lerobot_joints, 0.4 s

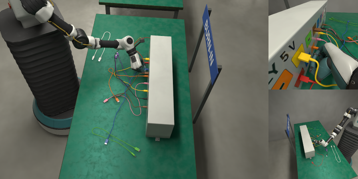R joints 27 8 42 -48 -66 151, 532 -457 40, 53 -32 -78, -51 -86 0, 0, tips 17 37 107, 18 56 109, 6 45 63, -10 43 56, -22 42 51. Torso joints 439. Base. Camera -71 -1352 1344, 29 50 -82, 89 -46 3
{"j1.pos": 27.1, "j2.pos": 7.9, "j3.pos": 41.8, "j4.pos": -48.4, "j5.pos": -65.8, "j6.pos": 151.0, "grip.pos": 0, "thumb_x.pos": 17.3, "thumb_y.pos": 36.8, "thumb_z.pos": 106.9, "index_x.pos": 18.4, "index_y.pos": 56.2, "index_z.pos": 108.8, "middle_x.pos": 6.2, "middle_y.pos": 45.2, "middle_z.pos": 62.5, "ring_x.pos": -10.3, "ring_y.pos": 43.1, "ring_z.pos": 55.7, "little_x.pos": -21.9, "little_y.pos": 41.9, "little_z.pos": 50.8, "t1.pos": 438.9, "forward.pos": 0.0, "left.pos": 0.0, "turn_left.pos": 0.0}

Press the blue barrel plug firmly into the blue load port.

{"j1.pos": 26.9, "j2.pos": 7.9, "j3.pos": 42.1, "j4.pos": -48.2, "j5.pos": -66.0, "j6.pos": 150.9, "grip.pos": 0, "thumb_x.pos": 18.5, "thumb_y.pos": 37.8, "thumb_z.pos": 104.0, "index_x.pos": 19.4, "index_y.pos": 56.2, "index_z.pos": 104.8, "middle_x.pos": 6.2, "middle_y.pos": 45.2, "middle_z.pos": 69.6, "ring_x.pos": -9.3, "ring_y.pos": 39.1, "ring_z.pos": 60.7, "little_x.pos": -20.9, "little_y.pos": 39.9, "little_z.pos": 55.8, "t1.pos": 438.9, "forward.pos": -0.3, "left.pos": 0.1, "turn_left.pos": 0.0}
